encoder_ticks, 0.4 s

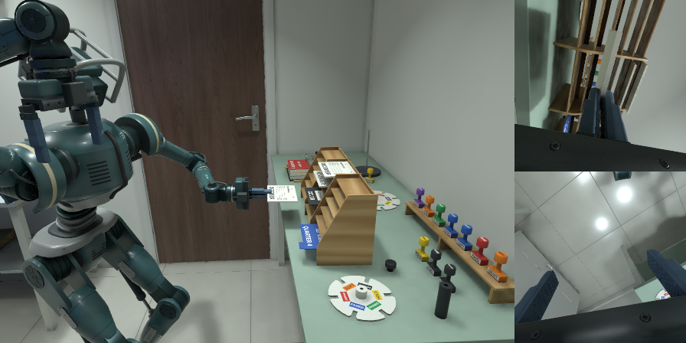R joints -8 136 37 88 -42 109 -154, 356 -323 447, 0 0 -100, 0 100 0, 110. L joints 20 55 -51 119 -41 -69 4, 523 311 105, 95 30 -3, 2 1 100, 4. Torso joints 323. Base. Camera 878 -765 594, -33 88 -33, 94 33 -4
1953,3599,2473,3053,1573,3284,298,110,2280,2672,1472,3401,1587,1259,2090,4,323,0,0,2048

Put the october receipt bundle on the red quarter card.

1953,3599,2473,3054,1572,3283,299,110,2184,2888,1534,3404,1599,1347,2280,0,323,0,0,2048
